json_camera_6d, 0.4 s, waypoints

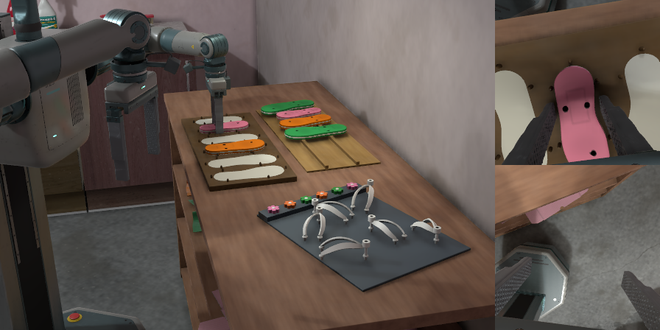R -215 -9 1352, 3 92 38, -31 37 -88, 128. L -96 -125 2198, 3 92 38, -19 -37 91, 62. Base. Camera 753, -3 -92 -38
{"right": {"position": [-0.215, -0.009, 1.352], "rotation": [0.952, 0.093, -0.293, -0.306, 0.373, -0.876], "gripper": 0.128}, "left": {"position": [-0.096, -0.125, 2.198], "rotation": [-0.981, 0.097, -0.167, -0.191, -0.372, 0.908], "gripper": 0.062}, "base": [0.000, 0.000, 0.000]}

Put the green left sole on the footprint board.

{"right": {"position": [-0.215, -0.009, 1.352], "rotation": [0.952, 0.093, -0.293, -0.306, 0.375, -0.875], "gripper": 0.128}, "left": {"position": [-0.060, -0.165, 2.175], "rotation": [-0.980, 0.099, -0.171, -0.196, -0.370, 0.908], "gripper": 0.062}, "base": [0.000, 0.000, 0.000]}
